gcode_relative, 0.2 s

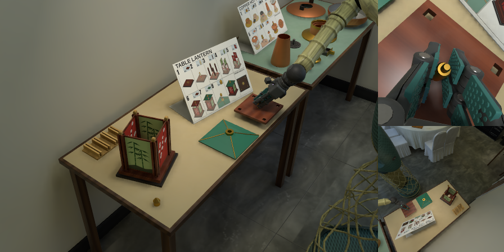R 561 -458 74, 63 -7 -77, -10 -99 1, 15. Base. Camera 697 1172 1222, 10 -77 -63, -99 -12 -1

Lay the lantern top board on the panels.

G91 G1 X25.0 Y22.8 Z40.1 A0.1 B0.1 C0.9 S0.2
